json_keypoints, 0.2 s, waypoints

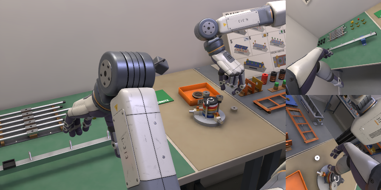R 476 -150 109, 0 1 -100, -99 -11 0, 29, tips 15 25 124, 24 69 125, 7 68 125, -10 40 66, -21 39 59. L 438 446 241, 0 0 -100, -100 0 0, 96, tips 15 12 123, 21 -106 124, 4 -106 125, -13 -107 122, -28 -104 102. Base. Camera -7 771 665, 61 -62 -50, -72 -70 -1
{"right": {"points": [475.6, -151.1, 228.5, 500.1, -147.3, 108.6, 451.4, -152.6, 108.5], "thumb": [15.2, 24.7, 124.3], "index": [24.1, 68.9, 125.2], "middle": [6.7, 68.4, 125.1], "ring": [-9.6, 40.2, 66.0], "little": [-21.5, 39.4, 59.5]}, "left": {"points": [438.4, 445.5, 361.2, 380.3, 445.6, 241.3, 496.3, 445.5, 241.2], "thumb": [15.0, 12.0, 123.1], "index": [21.1, -105.7, 124.2], "middle": [4.0, -106.2, 125.3], "ring": [-12.5, -106.9, 121.5], "little": [-28.1, -104.4, 102.2]}, "base": [0.0, 0.0, 0.000]}

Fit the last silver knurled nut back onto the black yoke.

{"right": {"points": [473.3, -161.2, 217.9, 494.5, -147.4, 97.9, 452.7, -174.8, 97.8], "thumb": [15.2, 23.1, 124.3], "index": [24.1, 69.4, 125.0], "ring": [-9.7, 39.3, 65.5], "little": [-21.3, 39.4, 59.1]}, "left": {"points": [438.2, 445.6, 361.4, 380.2, 445.6, 241.4, 496.2, 445.6, 241.4]}, "base": [-0.1, -0.1, 0.000]}
